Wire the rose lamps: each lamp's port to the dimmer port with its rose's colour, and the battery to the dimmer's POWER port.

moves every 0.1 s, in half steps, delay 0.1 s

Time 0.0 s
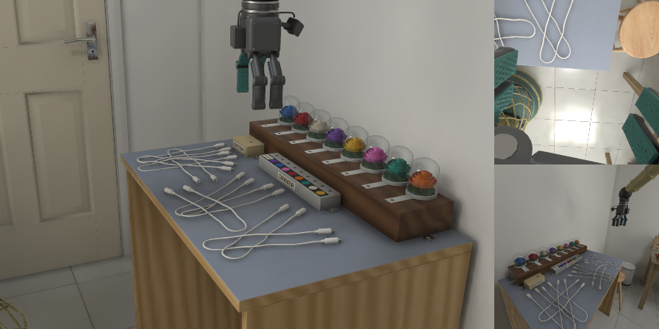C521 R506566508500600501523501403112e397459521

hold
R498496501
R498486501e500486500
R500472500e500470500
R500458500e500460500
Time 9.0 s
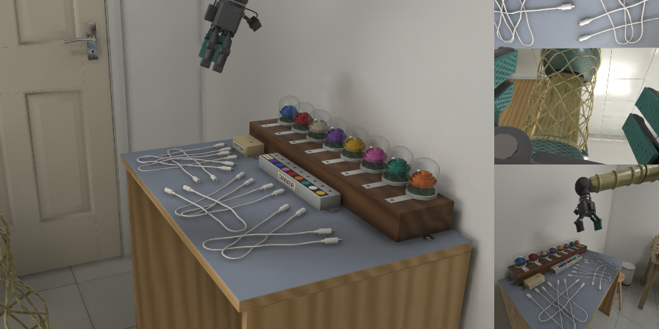C521 R478567600464593496510499401112e457484494

R473496554502506499500e504496538
R485498532502504499500
R494500515
hold
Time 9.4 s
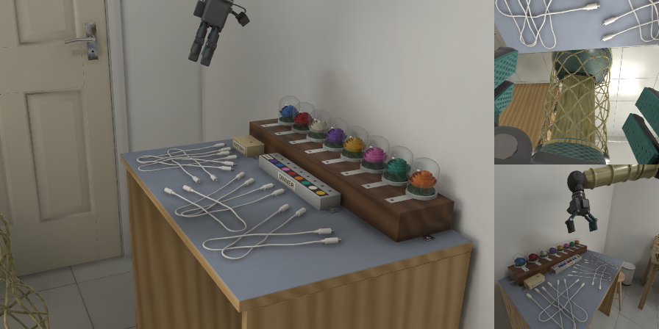C521 R471567613465594498505499400112e458482503

R500498500
hold
hold
hold
R501508507500488500460
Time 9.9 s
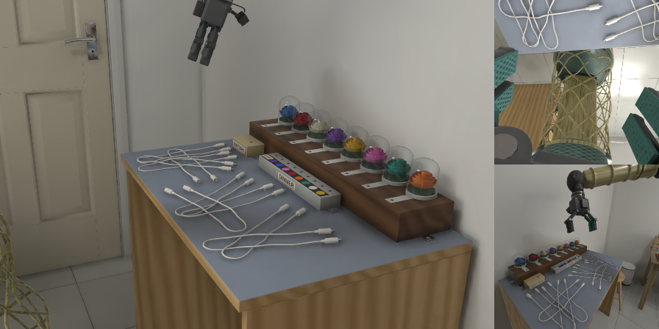C521 R471566614465594498504500400112e458482504

R501518517500472500460
R502530532500452500460e516528556
R505540542500434500500e519538576
R507546545500422500500e515538587
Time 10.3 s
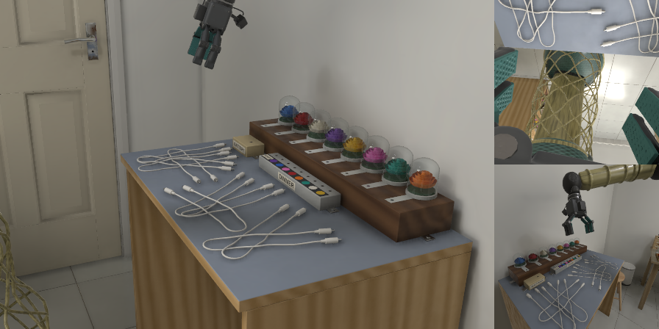C521 R472570617466594491525500403112e460486511

R509548547500416500460e509536589
R509548547499416498469e505534588
R510546548500416497500e501528583
R512546551500416497500e499528580
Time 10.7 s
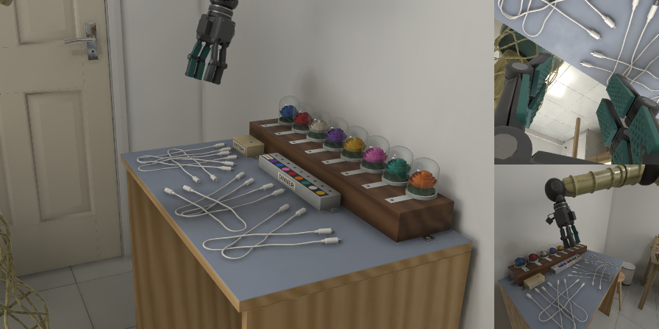C521 R474580627476593473576501435051e462494530

R513546553499416498500e496530576
R513544556494416499500e490524581
R513544559489416499500e484518586
R512544561486416495500e481518586
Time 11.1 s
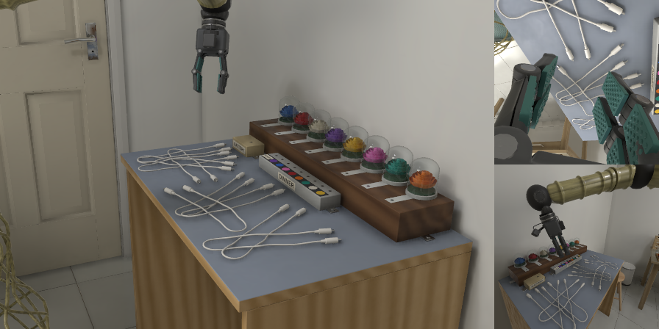C521 R477591638497593463600501493050e462500547

R512544564485414494500e478514578
R511544565487414493500e477510571
R508544565490414490500e478504560
R505544565490414487500e481502548
